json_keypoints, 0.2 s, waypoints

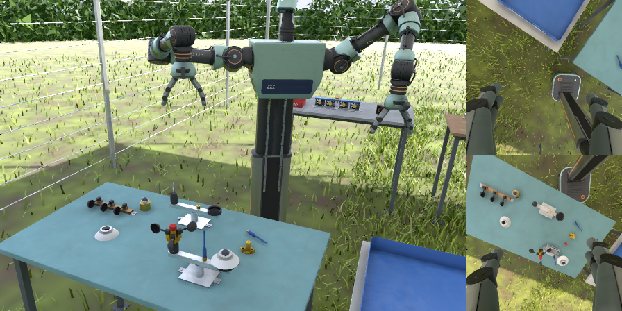R 381 -442 561, 0 -1 -100, 0 100 -1, 126, tips 0 -75 146, 12 74 147, -12 74 147. L 413 367 450, 0 -1 -100, 0 -100 1, 126, tips 0 75 145, 12 -74 147, -12 -74 147. Base. Camera 1772 -391 885, -93 9 -36, 9 100 2
{"right": {"points": [381.1, -441.3, 680.6, 380.6, -515.0, 561.0, 380.7, -368.9, 560.3], "thumb": [0.0, -74.9, 145.6], "index": [11.5, 73.6, 146.7], "middle": [-11.5, 73.6, 146.7]}, "left": {"points": [412.9, 367.4, 569.7, 412.6, 293.8, 450.0, 412.6, 439.8, 449.3], "thumb": [0.0, 75.1, 145.4], "index": [11.5, -74.1, 146.5], "middle": [-11.5, -74.1, 146.5]}, "base": [0.0, 0.0, 0.000]}

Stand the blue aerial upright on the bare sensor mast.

{"right": {"points": [381.2, -444.0, 681.0, 381.0, -517.0, 560.9, 381.0, -370.9, 561.0]}, "left": {"points": [411.1, 363.6, 570.5, 411.0, 290.6, 450.5, 411.0, 436.7, 450.5]}, "base": [9.0, 23.6, 0.011]}
